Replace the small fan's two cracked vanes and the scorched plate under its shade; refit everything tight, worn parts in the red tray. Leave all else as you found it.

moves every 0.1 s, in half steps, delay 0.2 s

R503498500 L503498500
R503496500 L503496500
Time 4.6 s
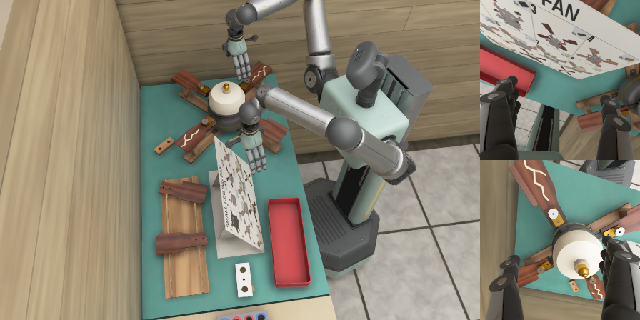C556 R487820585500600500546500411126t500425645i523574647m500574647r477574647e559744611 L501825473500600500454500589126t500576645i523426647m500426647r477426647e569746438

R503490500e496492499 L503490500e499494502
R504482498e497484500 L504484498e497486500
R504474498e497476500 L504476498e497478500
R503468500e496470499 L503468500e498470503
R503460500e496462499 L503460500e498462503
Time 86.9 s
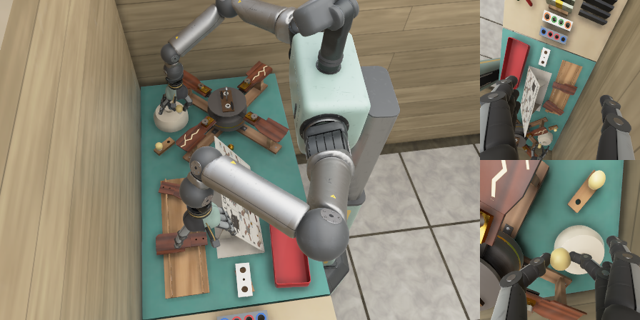C556 R421857548498600500400498501025t500478645i523579645m500521646r477578645e479744576 L470766367500600500408500462126t500576645i523426647m500426647r477426647e534687332

R464534430
R479522450499502502500
R488512472500502503500
R497506488
R500500497
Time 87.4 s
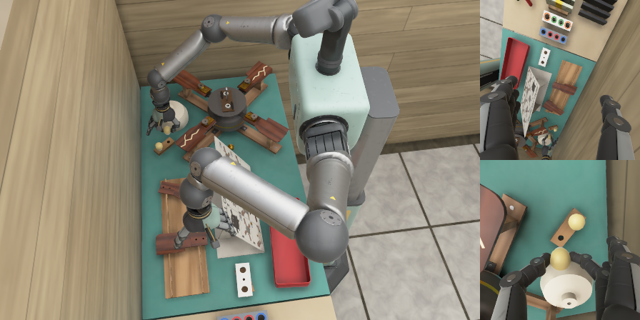C556 R412866531497600500400497505025t500478645i523579645m500521646r477578645e470752559 L470766367500600501408500462126t500576645i523426647m500426647r477426647e534687332

hold
hold
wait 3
R503498502
hold
hold
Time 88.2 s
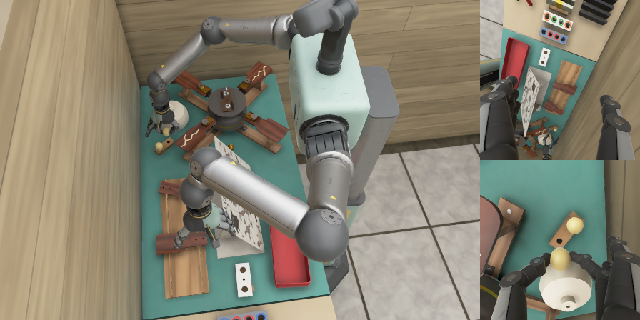C556 R412866531496600500400496505025t500478645i523579645m500521646r477578645e470752558 L470766367500600501408500462126t500576645i523426647m500426647r477426647e534687332

hold
R502514501
R500528500
R501536498
R501536498
R502528501
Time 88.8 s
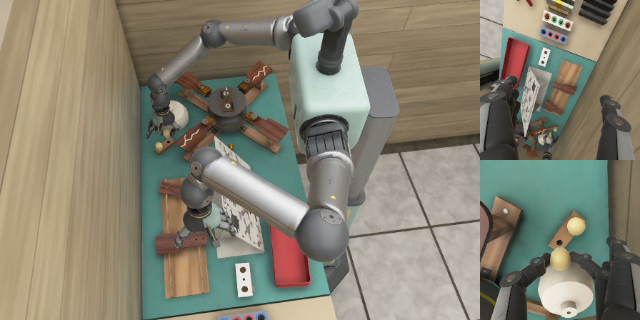C556 R412871530496600500400496505025t500478645i523579645m500521646r477578645e470756555 L470766367500600501408500462126t500576645i523426647m500426647r477426647e534687332

R502518501
hold
hold
R503498502
hold
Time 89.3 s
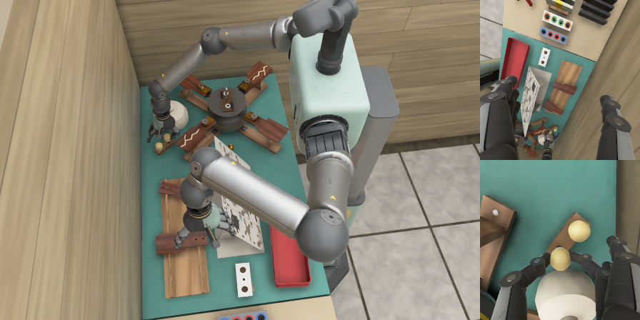C556 R411876530496600500400496505025t500478645i523579645m500521646r477578645e470759552 L470766367500600501408500462126t500576645i523426647m500426647r477426647e534687332

hold
R502502501
R503506502
R504508501
R503508500
R503506500
hold
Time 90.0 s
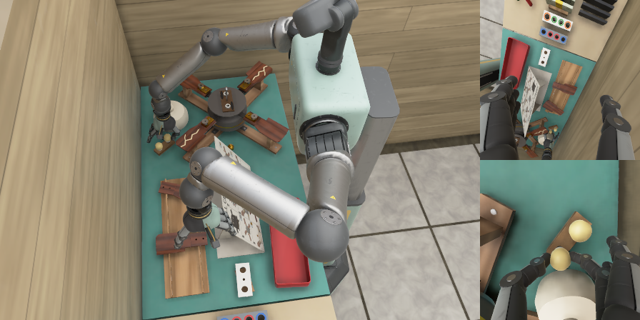C556 R412878531496600500400496505025t500478645i523579645m500521646r477578645e470760551 L470766367500600501408500462126t500576645i523426647m500426647r477426647e534687332

R502502501
R502504501
R503504500
R502502501
R503502502
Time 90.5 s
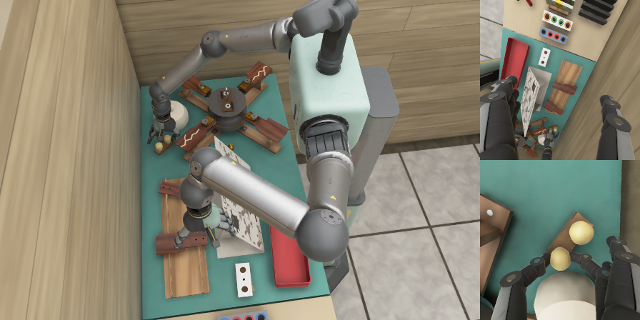C556 R412879530496600500400496505025t500478645i523579645m500521646r477578645e470761550 L470766367500600501408500462126t500576645i523426647m500426647r477426647e534687332

R503504502
hold
R503498502
R504498501
hold
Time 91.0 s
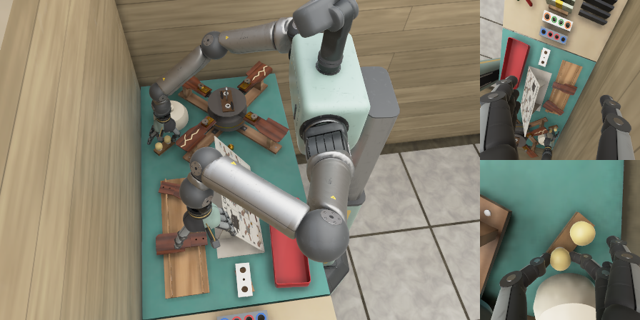C556 R411880531496600500400496505025t500478645i523579645m500521646r477578645e470762550 L470766367500600501408500462126t500576645i523426647m500426647r477426647e534687332

hold
R502498501
hold
Rt500519492i500499500m500471487
Rt500508497m500487496
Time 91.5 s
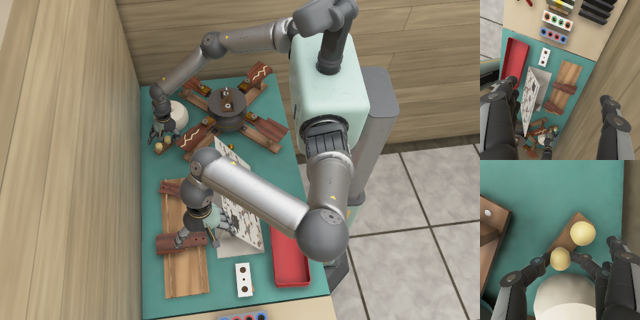C556 R411880530496600500400496505025t500478645i523579645m500521646r477578645e470762550 L470766367500600501408500462126t500576645i523426647m500426647r477426647e534687332

Rt500499500i500501500m500500501
Ri500501500m500501500
hold
R503498502498500499500t500499500m500500499
Rt500498500m500501500
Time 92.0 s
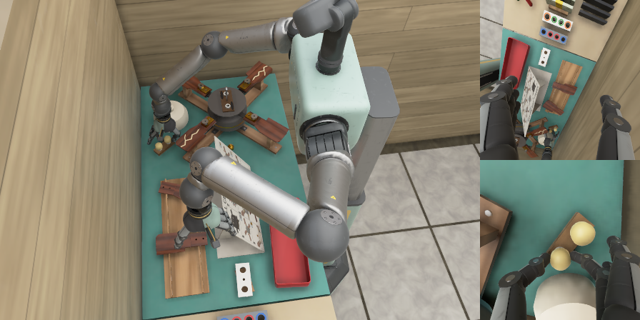C556 R412880530496600500400496505029t500476645i523580645m500523647r477578645e470762550 L470766367500600501408500462126t500576645i523426647m500426647r477426647e534687332

R503498500t500494500i500505497m500505500r500506497
R503498500t500492500i500512493m500506500r500514492
Rt500495500i500517489m500504500r500516490
Rr500513491
Ri500511491r500510493
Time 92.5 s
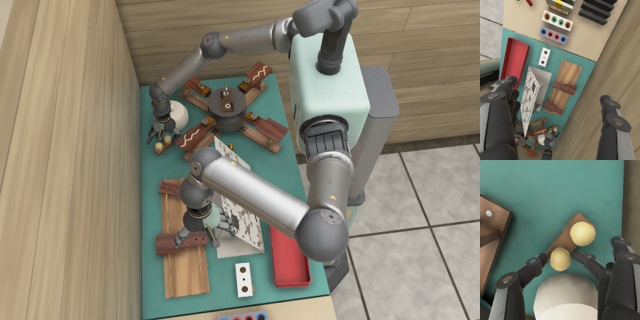C556 R412880530497600500400497505040t500471645i523587641m500528647r477587641e470762550 L470766367500600501408500462126t500576645i523426647m500426647r477426647e534687332

Ri500507494r500507495
Ri500505496r500505496
Ri500503498r500504497
hold
hold
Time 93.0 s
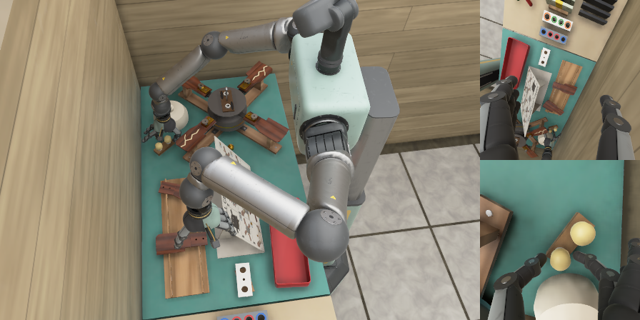C556 R412880530497600500400497505042t500469645i523602629m500529647r477601631e470762550 L470766367500600501408500462126t500576645i523426647m500426647r477426647e534687332

R502490501
R503480502
R503462502
R504448501
R503428500
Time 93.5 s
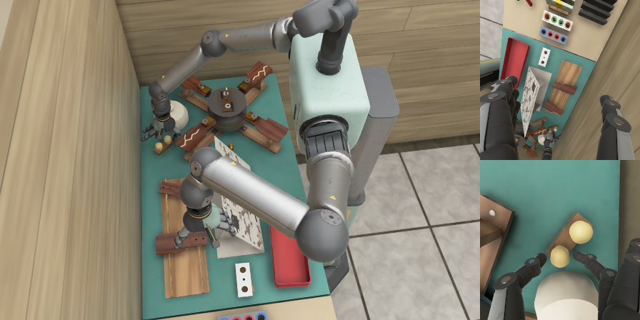C556 R412876531497600500400497505042t500469645i523602629m500529647r477602629e470759553 L470766367500600501408500462126t500576645i523426647m500426647r477426647e534687332

R506418502
R510414503
R518416498t500502500m500498500e504450535
R533424495m500496499e507456535
R546440494t500508498i500498501m500488497r500498501e515466538
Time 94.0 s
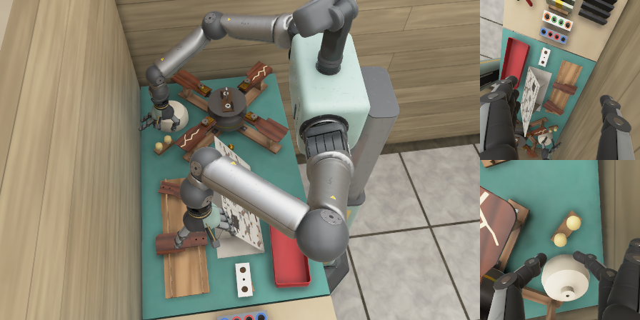C556 R413855530496600500400496505041t500470645i523602629m500529647r477602629e472747564 L470766367500600501408500462126t500576645i523426647m500426647r477426647e534687332

R542458493t500501500i500500499m500499500r500500499
R530476497t500501500i500501499r500501499
R516488499
R506496499
hold
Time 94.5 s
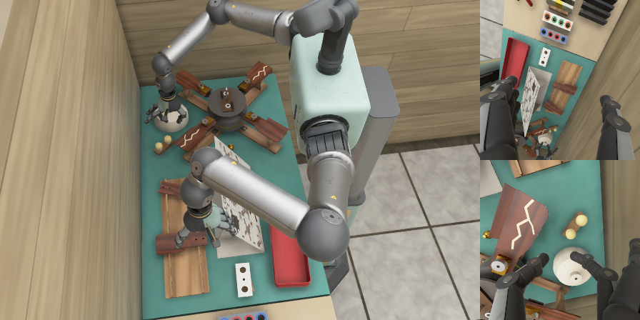C556 R422845529496600500400496505035t500473645i523603629m500525647r477603629e475741572 L470766367500600501408500462126t500576645i523426647m500426647r477426647e534687332

hold
B499500500
B493499502
B481498505
B467497508
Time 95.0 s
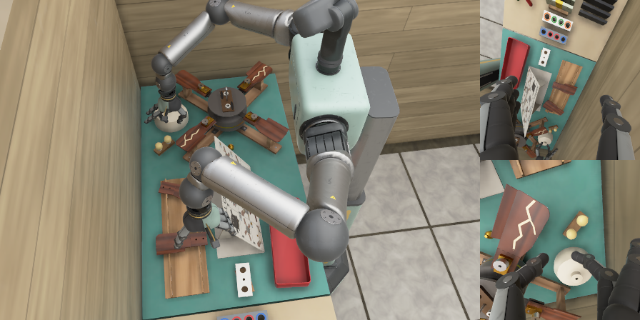C556 R422845529497600500400497505035t500473645i523603629m500526647r477603629e475741572 L470766367500600501408500462126t500576645i523426647m500426647r477426647e534687332

B456496510
B447495512
B440494514
B438494514
B439494514
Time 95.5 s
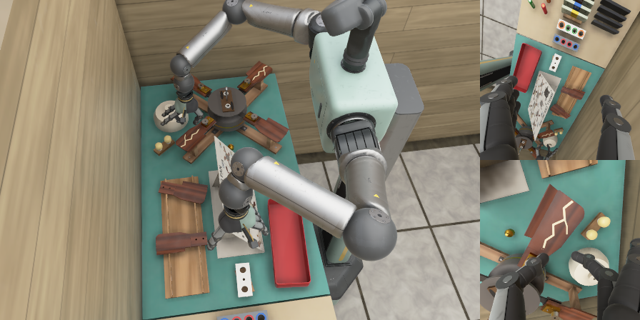C556 R445844526497600500400497501035t500473645i523603629m500526647r477603629e496741572 L500766367500600501409500458126t500576645i523426647m500426647r477426647e566688334

B445495513
B452495512
B461496510
B474498506
B487499503
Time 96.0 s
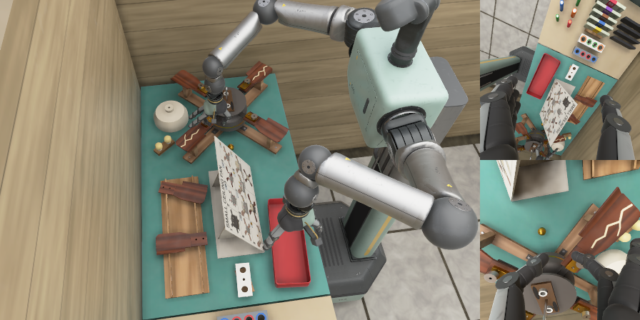C556 R469844525497600500400497496035t500473645i523603629m500526647r477603629e516741572 L531766368500600500411500454126t500576645i523426647m500426647r477426647e594687339

hold
hold
hold
hold
hold
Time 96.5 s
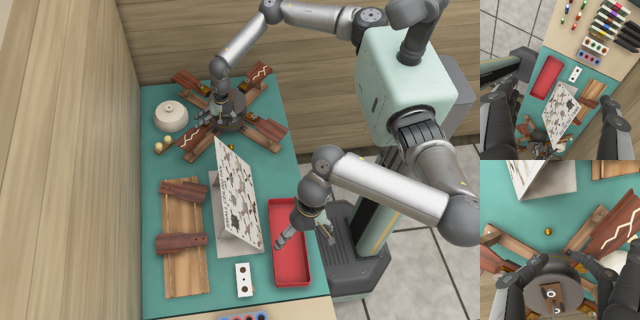C556 R471845524497600500400497496035t500473645i523603629m500526647r477603629e521741572 L534766368500600501412501453126t500576645i523426647m500426647r477426647e603687340

hold
hold
hold
hold
R491500506500508500500
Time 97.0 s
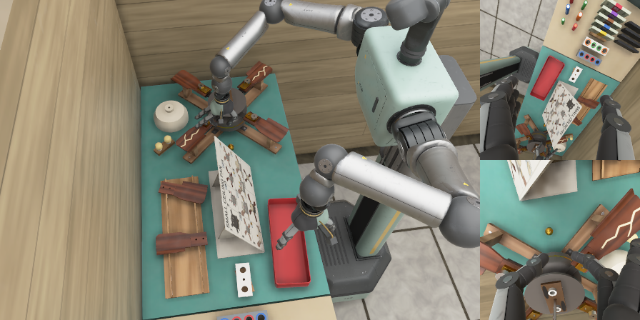C556 R473844525497600499400497495035t500473645i523603629m500526647r477603629e522741572 L537766368500600500412500453126t500576645i523426647m500426647r477426647e603687340

R481496516499518502500
R463494528500534503500
R444494536502548504500
R435494539501554506500
R435494539501552506500
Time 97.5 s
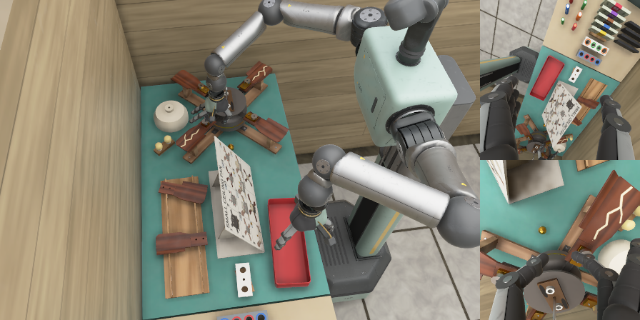C556 R466844529496600500401496514035t500473645i523603629m500526647r477603629e521742572 L536766368500600500412500453126t500576645i523426647m500426647r477426647e603687340

R452494529502540504500
R472496519500524503500
R489496509500512503500
hold
hold
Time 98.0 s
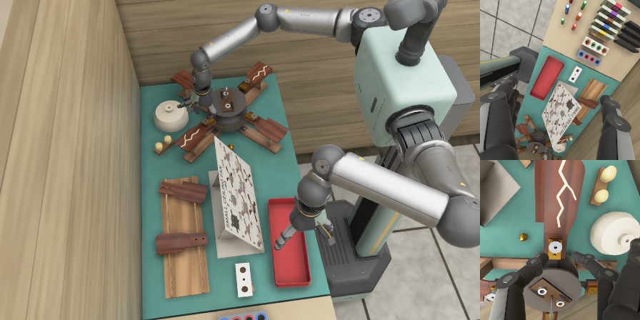C556 R453844537494600503413493549035t500473645i523603629m500526647r477603629e518744564 L536766368500600500412500453126t500576645i523426647m500426647r477426647e604687340

hold
hold
hold
R502500501
R503500500
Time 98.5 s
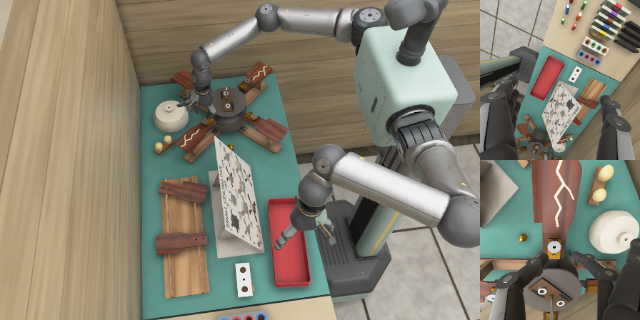C556 R453843536494600503413493549035t500473645i523603629m500526647r477603629e518743564 L536766368500600501412500453126t500576645i523426647m500426647r477426647e603687340

hold
hold
hold
R508514496500514500500
R513530492500530500500
R512538494500528500500
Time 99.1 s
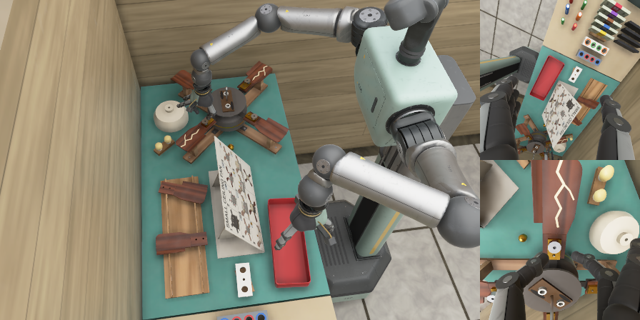C556 R453845536494600504415493552035t500473645i523603629m500526647r477603629e518744564 L536766368500600500412500453126t500576645i523426647m500426647r477426647e603687340

R506534499500520500500t500501500m500498500
R503526502t500505500m500495500
R502518501t500508500m500491500
Rt500504500m500495500
Rt500504500m500495500
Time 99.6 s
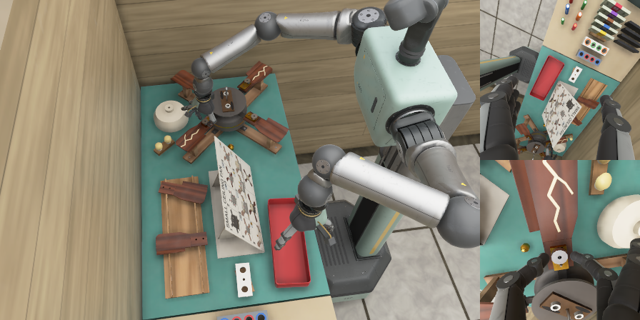C556 R454853535495600505425493565030t500475645i523603629m500523647r477603629e518750561 L536766368500600500412500453126t500576645i523426647m500426647r477426647e603687340

Rt500505499i500499501m500491497r500499501
Rt500516494i500495504m500474489r500495504
Rt500526487i500494505m500461477r500494505
Rt500527486i500494505m500460476r500494505
R503498502500498500500t500526488i500494505m500463478r500494505
R505498504500484500500t500525489i500494505m500463479r500494505e496492495
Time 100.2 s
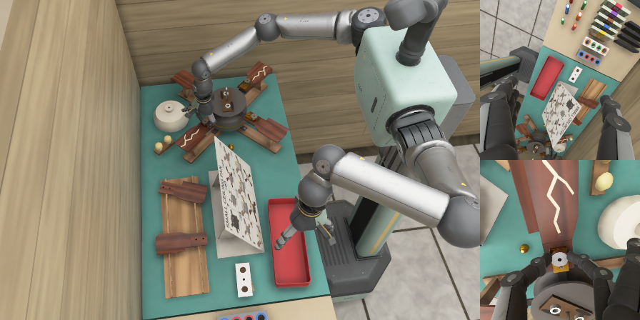C556 R454854535495600504424493565019t500480644i523598633m500517646r477598633e518750560 L536766368500600501412500453126t500576645i523426647m500426647r477426647e604687340

R503496502500470500500i500493505r500493505
R503498502500462500500i500494504r500494504
R503498502500454500500
R502498504500428500500t500524489i500496502m500464480r500496502 L503498502
R504498505501400498500i500496502r500496502
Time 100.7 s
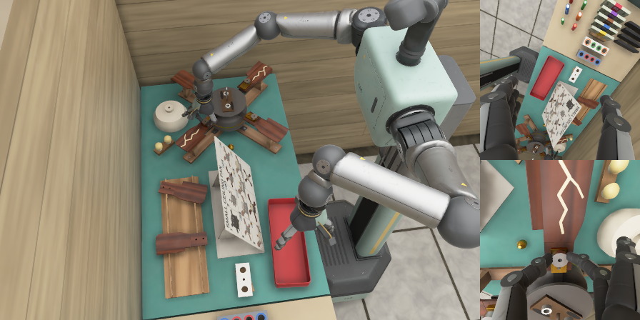C556 R454854535494600503413493550019t500480644i523590639m500517646r477590639e518749561 L536766368500600501412500453126t500576645i523426647m500426647r477426647e604687340

R504498505501386498500i500496502m500465481r500496502e493476500
R501498506500384497500i500495502r500495502
R500498507498384499500
R498498506498382499500t500524490i500495502r500495502e488478482
R496498505500384500500
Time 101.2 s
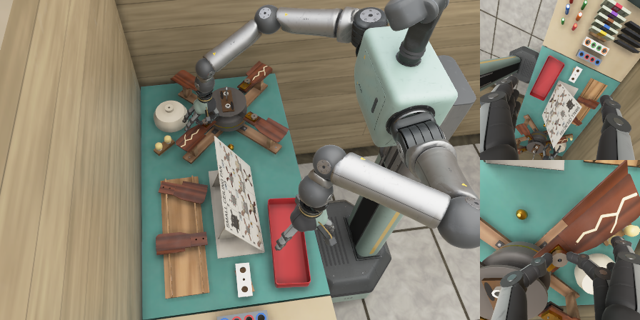C556 R455854535495600497411494454019t500480644i523582643m500517646r477582643e518743563 L536766368500600501412500453126t500576645i523426647m500426647r477426647e604688340

R496498505500382500500
R494498505500384500500
R494498505500386500500t500523490i500498501m500466482r500498501
R493496503500388500500e488502465
R492496501500390500500m500467482e491510464
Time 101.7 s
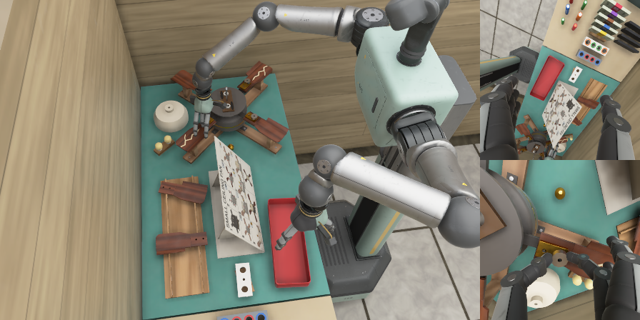C556 R455854535500600493488493401019t500480644i523579644m500517646r477579644e516738559 L536766368500600501412500453126t500576645i523426647m500426647r477426647e603687340

R493496500500390500500e493516465
R494496498500386500500e493520465
R495496496500388500500e492522467
R496496495500386500500e493522468
R496496495500386500500e498522472
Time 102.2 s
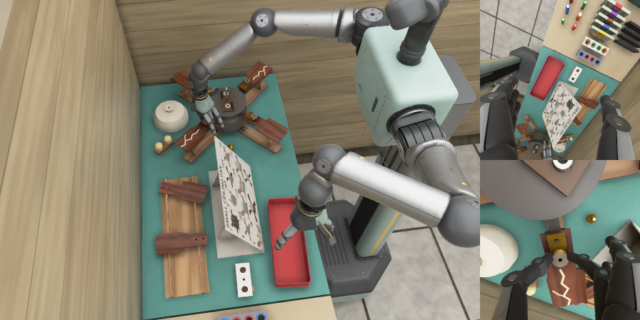C556 R455854536506600496579492439019t500481644i523578645m500518646r477578645e514740552 L536766369500600500412500453126t500576645i523426647m500426647r477426647e603687340

R497496493500386500500t500521491m500467483e498520476
R500496493498382499500e498510482
R502496494498382499500e497502490
R502496494500384500500e497498498
R504496495501384498500e500496503
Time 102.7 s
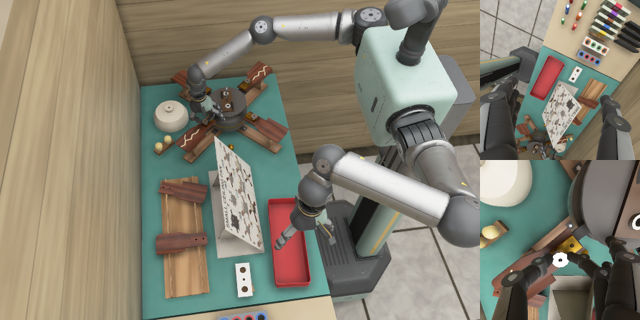C556 R454854536507600503591493540019t500481644i523577645m500518646r477577645e514743548 L536766369500600500412500453126t500576645i523426647m500426647r477426647e603687340

R505496496500382497500e500496507
R504496498500384497500t500519492m500469485
R506498499498404499500t500509497m500484494
R506496502500434500500t500500499m500499500
R506498502500466500500t500499500m500501500
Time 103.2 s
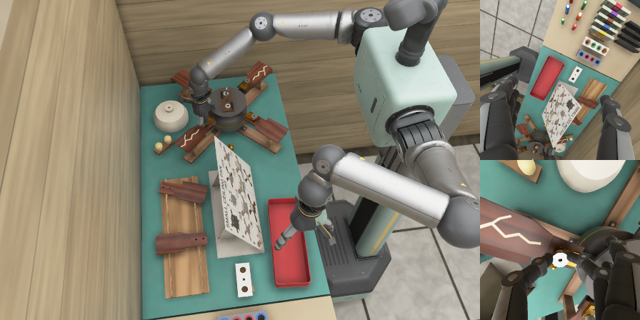C556 R454854535501600507507493599019t500481644i523577645m500518646r477577645e514741550 L536766368500600501412500453126t500576645i523426647m500426647r477426647e604688340

R503498502500486500500
Rt500501500
Rt500499500m500501500
Rt500497499m500504499
R503498502500502500500t500497499
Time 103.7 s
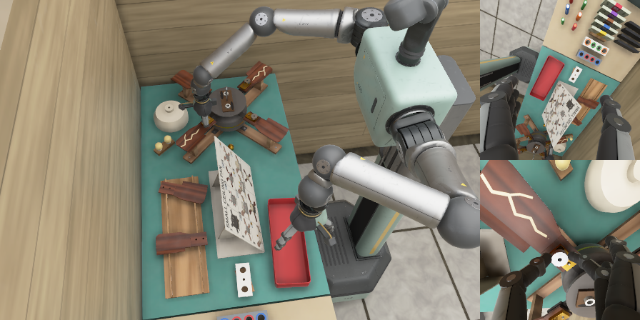C556 R454853535498600507475493597024t500478645i523577645m500520647r477577645e514738552 L536766368500600501412500453126t500576645i523426647m500426647r477426647e604688340

R503498502500534500500t500497499m500502500
R503498500499582502500
R503498500499610502500t500500501i500507497m500501500r500507497
R502500501499618502500t500500501i500514492m500501500r500514492
R502500501502616501500i500514492r500514492
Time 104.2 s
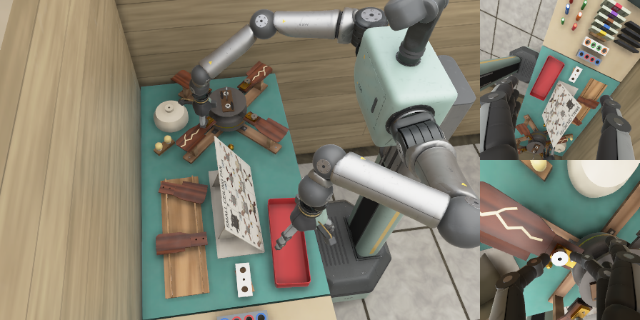C556 R454853535502600506526493596031t500474644i523579645m500523646r477579645e514742551 L536766368500600500412500453126t500576645i523426647m500426647r477426647e604688340

R504498501502618501500i500513491r500513491
R506498499500618503500i500511493r500511493
R506498502500616503500i500508494r500508494
R506498502499616502500i500506495r500506495
R503498502499618502500
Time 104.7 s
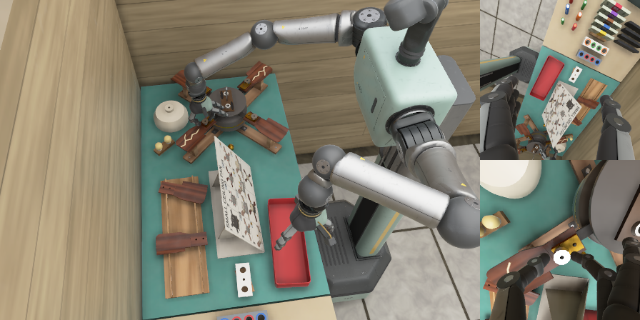C556 R454854535507600502595493532032t500474645i523598633m500524646r477598633e514748548 L536766368500600501412500453126t500576645i523426647m500426647r477426647e604688340

R504500501499618502500i500502498r500502498
R506498499499618502500i500505496
R504498501500618503500t500499500
R506498502502618501500r500502498
R507498500499618502500
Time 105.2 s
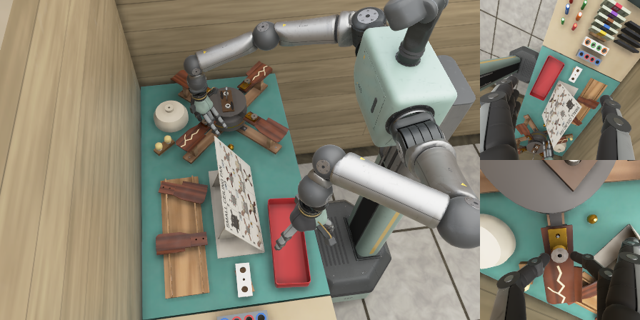C556 R454853535505600495571493430032t500474645i523599633m500524646r477597634e516753552 L536766368500600501412500453126t500576645i523426647m500426647r477426647e604688340

R506498499499620502500i500502498r500503497
R503500500499618502500
R503500500499618502500r500505496
R503498500499620502500i500502498
R503498500499618502500t500501500
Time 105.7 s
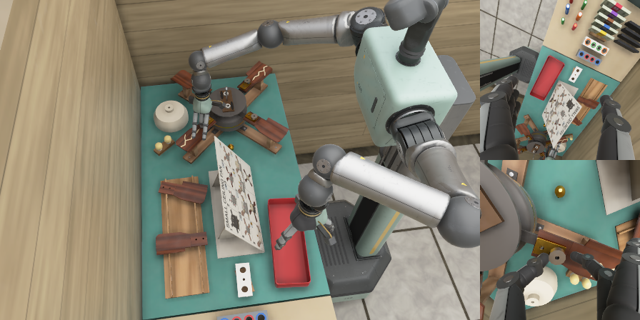C556 R454854535497600494458493409033t500473645i523601631m500524646r477595635e522760562 L536766368500600501412500453126t500576645i523426647m500426647r477426647e604688340

R504498498499618502500i500503497r500504496
R503498500500618503500r500504497
R503498500502620501500
R501498498499616502500i500502498
R503498500499594502500t500504500m500496500
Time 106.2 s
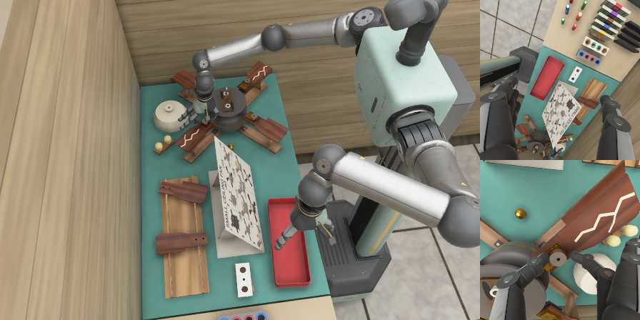C556 R454854535493600499401493486033t500474645i523601631m500524646r477600631e525765563 L536766368500600500412500453126t500576645i523426647m500426647r477426647e604688340

R503498500499564502500t500505500
R503498500500534500500m500496500
R503498502t500505500m500496500
Rt500499500m500496500
Rt500499500m500496500
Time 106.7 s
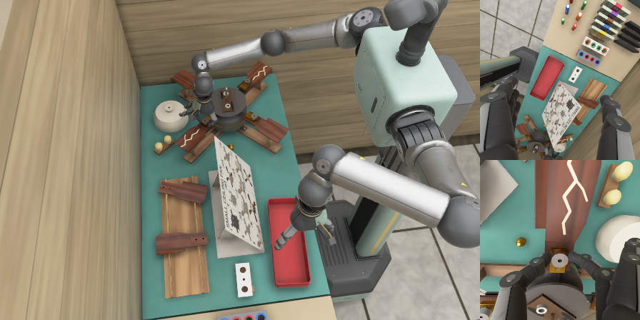C556 R454854535494600503412494547024t500478645i523600632m500520646r477602629e525767559 L536766368500600500412500453126t500576645i523426647m500426647r477426647e604688340

Rt500505498i500502498m500495498r500499501
Rt500509497i500498501m500491496r500494505
Ri500495504
R506498502t500508498i500494505m500491497r500494505
R505496504t500508498i500495503r500494505
Ri500497502m500490497r500494505
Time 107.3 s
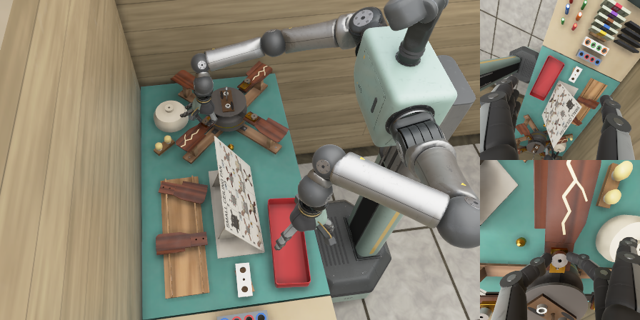C556 R454854535494600503412494547020t500479644i523593637m500518646r477597634e525767560 L536766368500600501412500453126t500576645i523426647m500426647r477426647e604688340

Rt500509497i500498501m500487495r500493505
Rt500511496i500495503m500485494
R503498502500486500500t500513495m500482492
R503498502500444500500t500514495i500495503m500479492r500497502
R503496502500404500500t500515495i500496502m500478491r500497502
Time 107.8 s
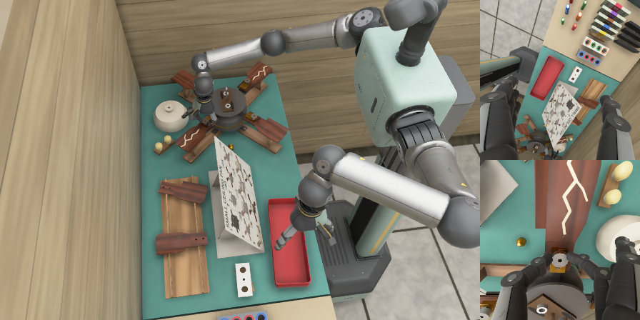C556 R454854535494600503410494543019t500480644i523587641m500517646r477589640e525767560 L536766368500600501412500453126t500576645i523426647m500426647r477426647e604688340

R503496502500386500500t500515494i500496502m500479491
R502498504500384500500r500499500
R499498504501384498500i500497501
R498498503501384498500i500497501r500499500e483470490
R496498502498382499500i500497501r500496502
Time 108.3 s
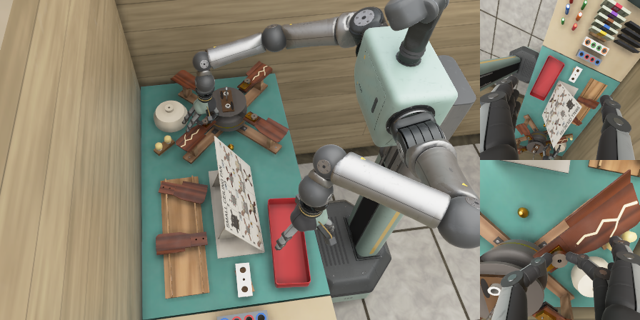C556 R455854535494600497409493458019t500480644i523582643m500516646r477586642e525765563 L536766368500600501412500453126t500576645i523426647m500426647r477426647e604688340

R495498504498384499500
R493496503500384500500i500498501r500495502
R493496500500384500500
R493496500497382500500r500497501
R492496497497382500500
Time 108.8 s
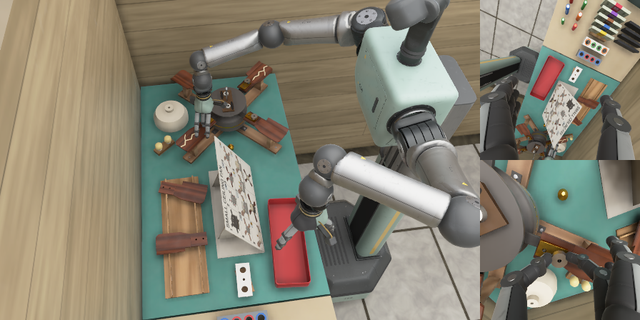C556 R456854536501600494494494400019t500479645i523578645m500516645r477581644e521759561 L536766368500600500412500453126t500576645i523426647m500426647r477426647e603687340

R492496494500384500500
R493496493500382500500
R493496493497380500500
R494496491497382500500
R497494490500384500500
